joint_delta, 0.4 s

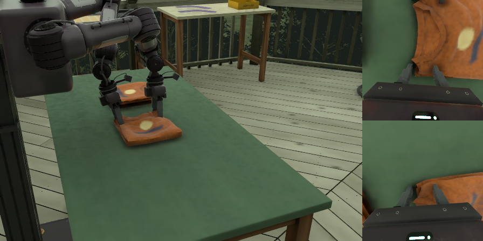R joints 96 -14 -122 67 -69 17 -9, 465 66 17, 0 -14 -99, 2 -99 14, 51. L joints 99 23 -126 133 -55 -28 14, 303 61 19, 21 -14 -97, 2 -99 15, 51. Torso joints 701. Base. Camera 27 -1281 664, 34 84 -43, 93 -37 0

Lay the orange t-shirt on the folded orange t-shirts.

R499495494498492499501481 L496507498501515490488481 B500500500
